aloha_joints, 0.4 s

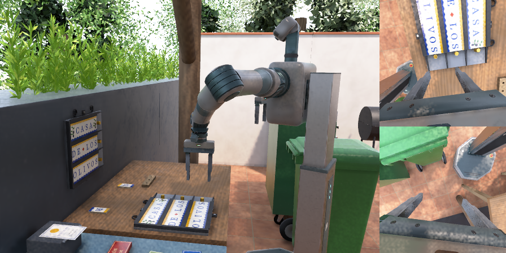R joints 91 88 -96 142 -94 87 -126, 345 -415 1037, 0 0 -100, 0 100 0, 128. L joints 48 96 -85 138 64 -63 -16, 280 465 904, 0 0 -100, 90 43 0, 80. Torso joints 801. Base. Camera -401 1556 1367, 55 -82 -18, -83 -56 1
[0.835, 1.674, -1.475, 2.414, 1.110, -1.105, -0.272, 0.63, 1.596, 1.536, -1.673, 2.470, -1.632, 1.517, -2.205, 1.00, 0.801, 0.000, 0.000, 0.000]

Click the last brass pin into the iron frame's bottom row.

[0.944, 1.403, -1.329, 2.376, 1.225, -1.382, -0.134, 0.63, 1.596, 1.538, -1.673, 2.472, -1.632, 1.517, -2.205, 1.00, 0.801, 0.000, 0.000, 0.000]
